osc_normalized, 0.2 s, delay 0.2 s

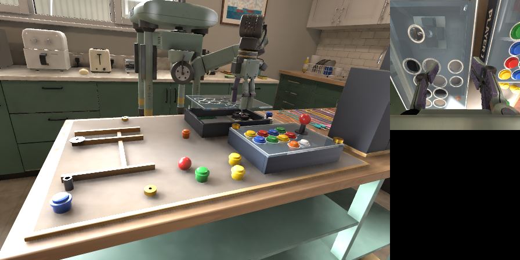R 615 89 125, 0 0 -100, 100 -2 0, 70. Base. Camera 1236 -357 305, -85 38 -38, 38 92 8

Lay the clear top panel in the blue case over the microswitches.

[0.002, 0.001, -0.072, 0.000, 0.000, 0.000, 0.01, 0.000, 0.000, 0.000]
